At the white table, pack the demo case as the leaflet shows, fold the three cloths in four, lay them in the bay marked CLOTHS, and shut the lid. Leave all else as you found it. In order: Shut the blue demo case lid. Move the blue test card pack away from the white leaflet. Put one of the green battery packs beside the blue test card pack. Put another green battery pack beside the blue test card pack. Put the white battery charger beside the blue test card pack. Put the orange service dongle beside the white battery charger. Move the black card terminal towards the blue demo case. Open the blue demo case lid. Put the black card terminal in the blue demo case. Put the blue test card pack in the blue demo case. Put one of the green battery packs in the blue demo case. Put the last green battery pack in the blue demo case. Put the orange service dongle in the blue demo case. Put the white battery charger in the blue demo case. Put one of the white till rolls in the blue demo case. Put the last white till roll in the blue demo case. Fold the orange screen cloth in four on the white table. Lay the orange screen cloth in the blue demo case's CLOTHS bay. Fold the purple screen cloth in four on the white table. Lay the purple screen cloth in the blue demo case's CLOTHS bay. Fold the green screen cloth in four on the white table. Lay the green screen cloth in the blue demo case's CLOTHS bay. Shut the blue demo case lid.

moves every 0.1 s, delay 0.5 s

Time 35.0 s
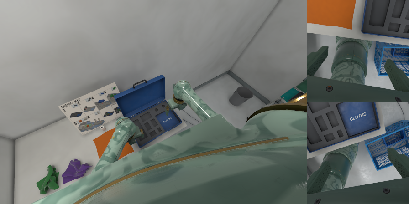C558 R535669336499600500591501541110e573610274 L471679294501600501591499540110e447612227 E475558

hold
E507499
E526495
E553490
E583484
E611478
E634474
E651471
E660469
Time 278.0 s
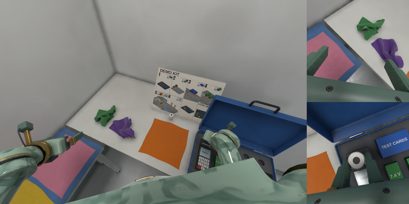C551 R580657308525588540585501447027e566610215 L411620300488574566598500518110e397599197 E488552

R539502485
R539502485
R539502485
R539502485
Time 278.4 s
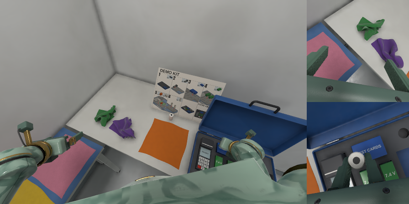C551 R597657299525588540584500447027e578604206 L411620300488574566598500518110e397599197 E488552

R539502485
R539503485
R539505487
R538508491
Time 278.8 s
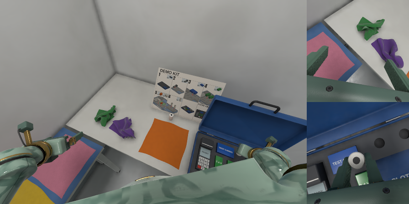C551 R614659292525588540584500446027e589596201 L411620300488574566598500518110e397599197 E488552

R534511496
R527515501
R518516503
R509515502
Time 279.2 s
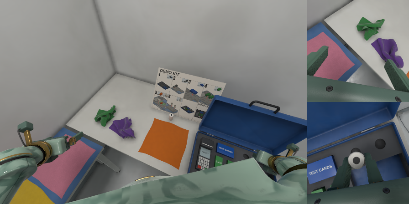C551 R632660285525588540584500446027e599587198 L411620300488574566598500518110e397599197 E488552

R503511500
R500507500
R500504500
hold
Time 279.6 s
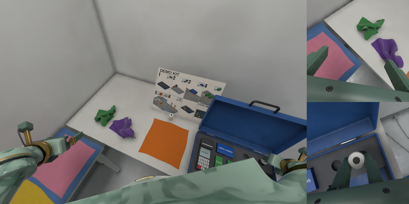C551 R646666284525588540584500446027e607584202 L411620300488574566598500518110e397599197 E488552

R500500500500499500500
hold
hold
hold
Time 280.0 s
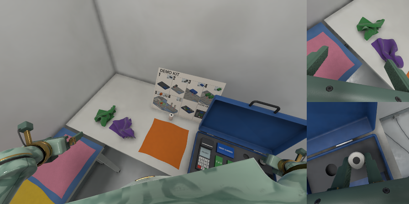C551 R647670284525588540584500446027e608586205 L411620300488574566598500518110e397599197 E488552

R499501500
R499502499
R499502499
R499502500
R500502500
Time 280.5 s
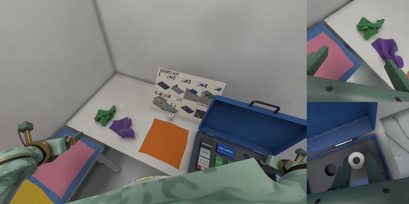C551 R647671284525588540585500447027e608586206 L411620300488574566598500518110e397599197 E488552

R500503500
R500504500
R500505500
R500504500
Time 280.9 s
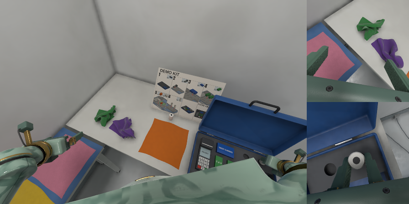C551 R647672284525588540585500447027e607586206 L411620300488574566598500518110e397599197 E488552

R500504500
R500504499
R500503500
hold
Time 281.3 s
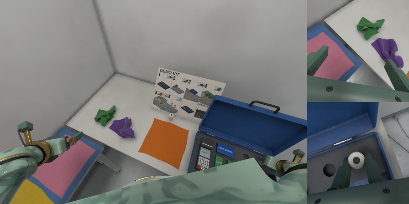C551 R647673284525588540585500447027e607587206 L411620300488574566598500518110e397599197 E488552

R499500500
hold
hold
hold
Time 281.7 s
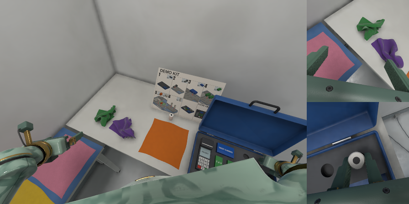C551 R647675284525588540585500447027e607588207 L411620300488574566598500518110e397599197 E488552

R500500500500500500519
hold
hold
hold
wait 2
